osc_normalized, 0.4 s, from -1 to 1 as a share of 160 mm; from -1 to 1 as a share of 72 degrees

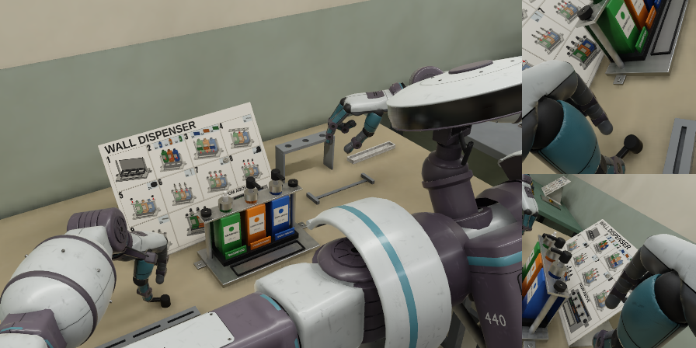R 641 -122 1015, 19 42 -89, 36 81 46, 18, tips 21 31 154, 23 84 155, 9 55 93. L 522 412 860, 1 0 -100, -74 67 0, 18, tips 21 -31 154, 23 -84 155, 8 -54 93. Base. Camera -383 575 1671, 77 -36 -52, -43 -90 -2

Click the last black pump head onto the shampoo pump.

[0.000, 0.000, 0.000, 0.000, 0.000, 0.000, 0.70, 0.000, 0.000, 0.000, 0.000, 0.000, 0.000, 0.000, 0.000, 0.000, -0.020, -0.083, -0.171, 0.010, 0.000, 0.007, 0.70, 0.000, 0.000, 0.000, 0.000, 0.000, 0.000, 0.000, 0.000, 0.000, 0.000, 0.000, 0.000]
